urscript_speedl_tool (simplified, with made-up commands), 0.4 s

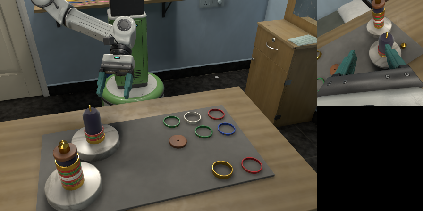R -143 496 755, -13 57 -81, -99 0 15, 73. Base. Camera 669, 0 58 81, 100 1 0

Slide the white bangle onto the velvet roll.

speedl(in_tool([-0.065, -0.195, -0.080, -0.12, -0.04, 0.08]), a=5)
rq_move(56)
set_base([0.000, 0.000, 0.000])
